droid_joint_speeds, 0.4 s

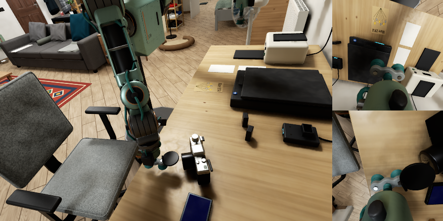R joints 130 45 -28 87 3 -30 27, 406 -654 29, 0 0 -100, 98 19 0, 40. L joints 139 -14 33 72 27 -64 9, 582 -14 300, 0 0 -100, 0 100 0, 40. Torso joints 608. Camera 649 -949 537, -39 69 -61, 91 38 -15

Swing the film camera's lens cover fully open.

[0.16, -0.13, -0.04, 0.04, 0.05, -0.13, 0.05, 0.00, -0.01, 0.00, -0.01, -0.01, 0.00, 0.00, 0.00, 0.00, 0.000]
